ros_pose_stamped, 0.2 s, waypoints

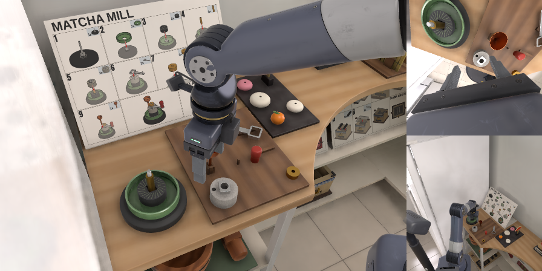R 489 -150 129, 1 0 -100, -31 -95 0, 71. Camera 453 244 596, 9 -70 -71, -99 -14 1
pose: {position: {x: 0.4887, y: -0.1503, z: 0.1294}, orientation: {x: -0.987, y: 0.159, z: -0.003, w: 0.002}}
gripper: {position: 0.0708}

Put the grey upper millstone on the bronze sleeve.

pose: {position: {x: 0.4605, y: -0.1554, z: 0.1070}, orientation: {x: -0.983, y: 0.182, z: 0.002, w: 0.001}}
gripper: {position: 0.0753}
